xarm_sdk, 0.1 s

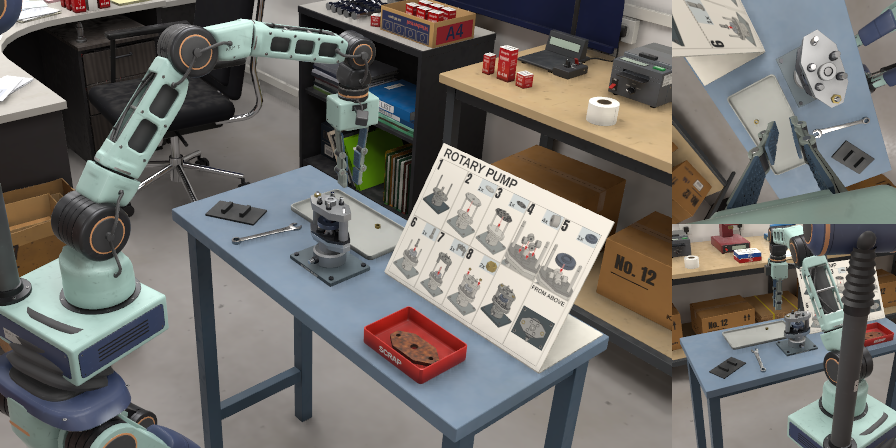R 574 -186 169, -1 0 -100, -90 43 1, 23. Base. Camera -782 -1147 981, 70 52 -49, 60 -80 2
arm.set_servo_cartesian([573.5, -185.9, 168.8, 179.5, 0.0, -115.8])
arm.set_gripper_position(143)
base.move(0.0, 0.0, 0.0)

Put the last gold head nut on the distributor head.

arm.set_servo_cartesian([597.1, -190.7, 137.8, 180.2, 0.1, -89.8])
base.move(-0.1, 0.2, 0.0)
